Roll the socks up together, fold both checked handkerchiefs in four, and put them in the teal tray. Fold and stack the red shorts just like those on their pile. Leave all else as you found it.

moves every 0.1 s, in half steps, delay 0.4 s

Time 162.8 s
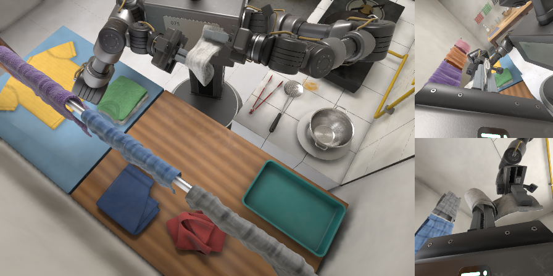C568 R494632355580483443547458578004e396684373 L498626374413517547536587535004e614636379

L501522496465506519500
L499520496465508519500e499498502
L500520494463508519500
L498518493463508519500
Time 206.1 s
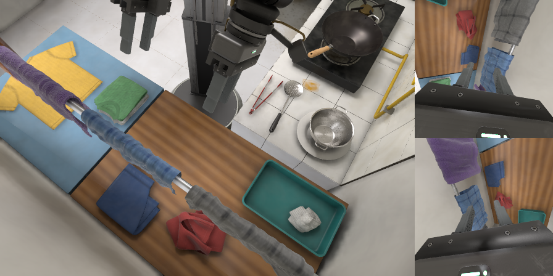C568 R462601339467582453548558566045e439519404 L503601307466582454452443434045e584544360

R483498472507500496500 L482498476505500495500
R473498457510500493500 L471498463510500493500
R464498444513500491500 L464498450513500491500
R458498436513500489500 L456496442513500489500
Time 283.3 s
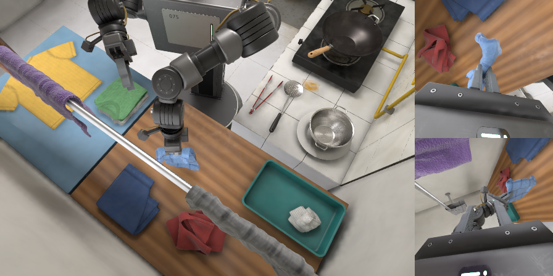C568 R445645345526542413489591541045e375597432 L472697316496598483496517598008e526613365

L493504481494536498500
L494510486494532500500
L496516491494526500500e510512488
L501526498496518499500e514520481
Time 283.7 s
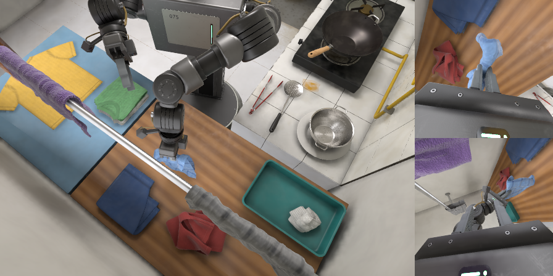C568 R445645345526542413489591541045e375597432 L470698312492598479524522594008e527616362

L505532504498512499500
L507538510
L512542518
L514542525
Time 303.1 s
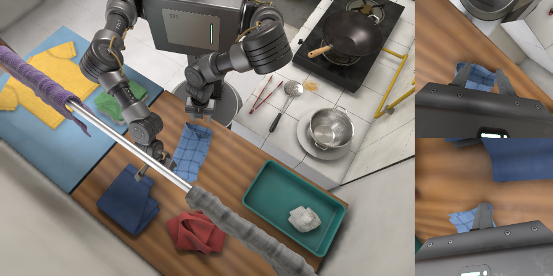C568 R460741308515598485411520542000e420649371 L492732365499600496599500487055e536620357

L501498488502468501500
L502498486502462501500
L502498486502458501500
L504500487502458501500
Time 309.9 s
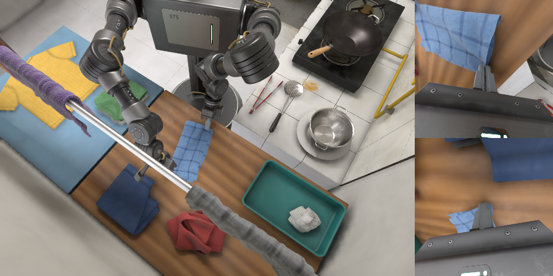C568 R459741308515598485411520542000e420649371 L498739358486591460530542585015e529626355

R479446523 L506482516514500496500
R475442530497504497500 L504480514516500494500
R476442535494508492500 L500482508516500494500
R479444538487514488500 L495482496514498496500
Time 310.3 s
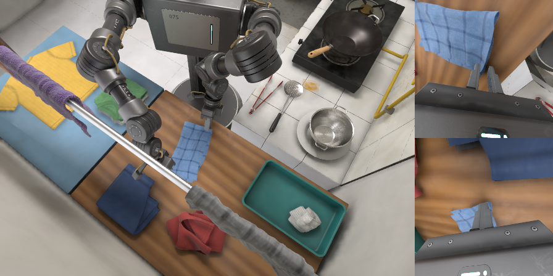C568 R458735310515598485411520542000e417646372 L499737359487592464531539587017e532624355

R485450537485516485500 L490486491511500497500
R492468527489512488500 L492492491507500498500
R497486512
L501500498
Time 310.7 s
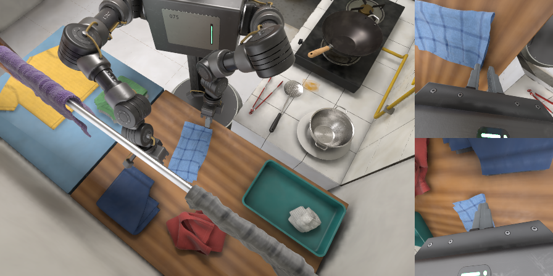C568 R453724316518596479415526546000e404637377 L499734360491596473532529591017e539621356

hold
hold
hold
hold
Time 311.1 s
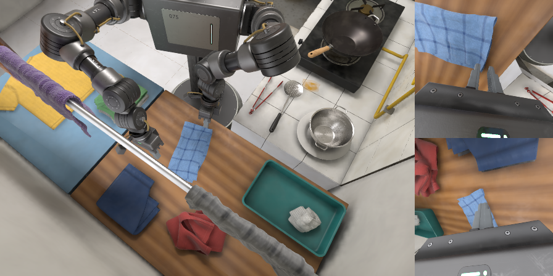C568 R452720320521594473419532548000e396634381 L498733359492597476532525591017e541620356

R498502499
hold
hold
hold
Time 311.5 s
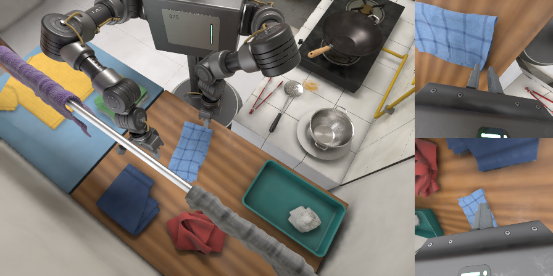C568 R452720320521594473419532548000e396634380 L498733359492597476532525591017e541620356

R495480517492508491540 L494494492504500499540
R488460534484516483540e431480537 L488490484509500498540
R485448546479522479540 L483486479511500497540
R485446546477524477540 L483486481509500496540
R487446544479522478530 L483486479509500496531
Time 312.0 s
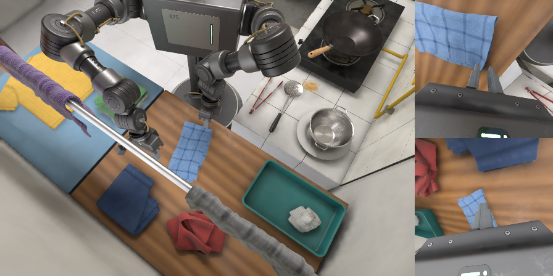C568 R452720320521594473419532549000e394634381 L498733359492597476532525591017e542620356

R487444540479522479500 L484490477509500496500
R487436538479522479500 L480492474511498497500
R488424536479522479500e461468551 L479496471509498496500
R489412532481522480500e468458553 L478500467507500498500
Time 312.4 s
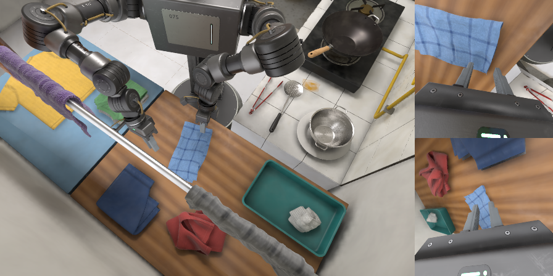C568 R449710328529585456432550554036e378630391 L495730355494598483532518593060e544620356

R492406529481520480500e479454552 L478506467507500498500
R493402525481520480500e483454553 L477508464507500498500
R493400525481520480500 L475506464507500498500
R490400526482520482500 L475506464507500498500
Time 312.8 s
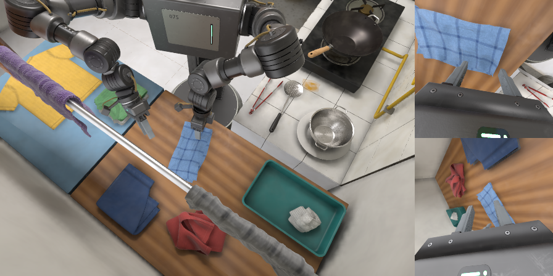C568 R447697335532573440449567554045e370625401 L491729350496599489532511594070e543622355

R489400526480522482500 L475506464507500498500
R491402524480520482500e506448558 L475508464507500498500
R491404524482520482500 L477508464505500497500
R492414521485516485500 L481516472504500499500
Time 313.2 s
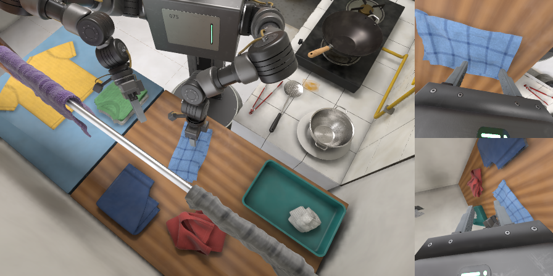C568 R446680340532562428464578551045e368618409 L487730344498600494532507594070e540624354

R496428515489512488500 L487522480502500499500
R498448508 L493528488e491532487
R499464502 L498528493e498532487
R498480499500502500500 L499520498
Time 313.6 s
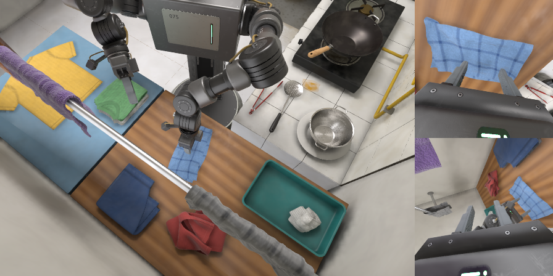C568 R443659345527547416482588544045e368606423 L482732336500600499532501595070e533629352

R500490500 L500510500
hold
hold
R500500500
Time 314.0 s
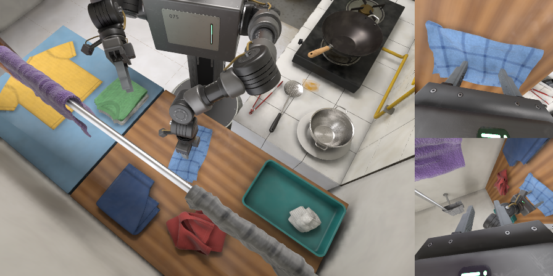C568 R443649347526543413487590541045e369603427 L480737334500600500532500595070e532635350

hold
hold
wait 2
R502498501
hold
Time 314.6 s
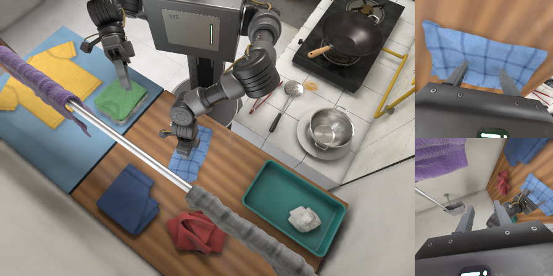C568 R443648347525543413488590541045e369603427 L480738334500600500532500595070e532635350

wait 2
L500502500
L500504500
L499510502
L499512502
L499516502
L500514500
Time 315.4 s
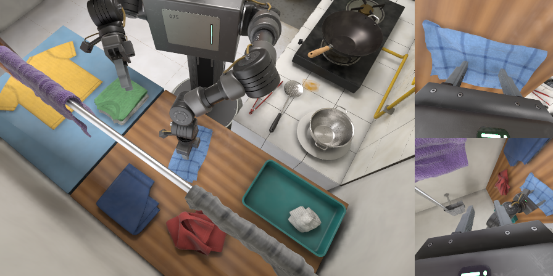C568 R443648347525543413488590541045e369603427 L480738334500600500532500595070e532635350

L500512500
hold
L500504500
L500500500500498500500
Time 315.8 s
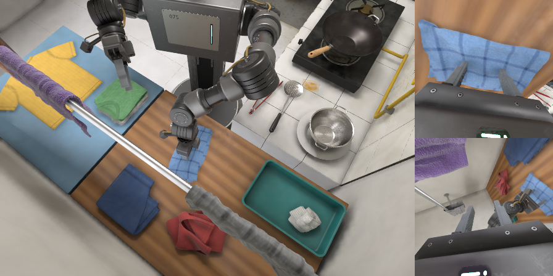C568 R443648347525543413488590541045e369603427 L480740334500600500532500595070e531637349

L500500500
hold
hold
L500502500
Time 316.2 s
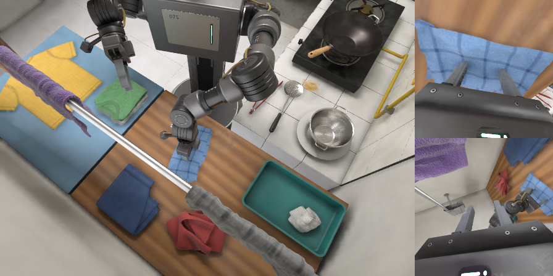C568 R443648347525543413488590541045e369603427 L480742334500600500532500595070e531638349

L500504500
L500506500
L500506500
hold
hold
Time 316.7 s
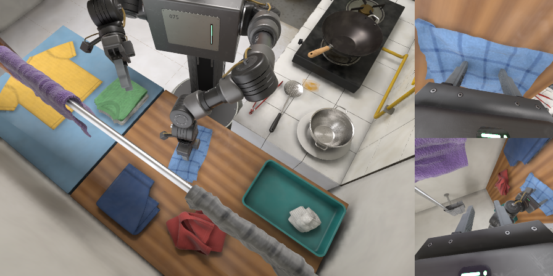C568 R443648347525543413488590541045e369603427 L480742334500600500531500595070e531638349

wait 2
L500506500500500500490
L500506500500500500490
L500506500500500500490
L500506500500500500490
L502506501500500500490
L502506501500500500490
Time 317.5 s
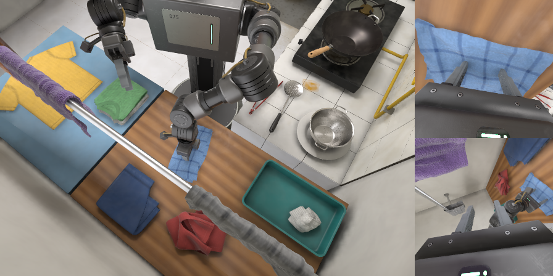C568 R443648347525543413488590541045e369603427 L480742334500600500531500595070e531638349

L500506500502500501490
L500506500500500500490
L500506500500500500490
L502506501500500500490
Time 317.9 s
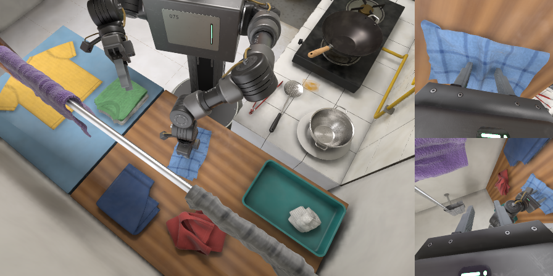C568 R443648347525543413488590541045e369603427 L480742334500600500531500595046e531638349

L502506501500500500490
L500506500500500500490
L500506500500500500490
L500506500502500501491
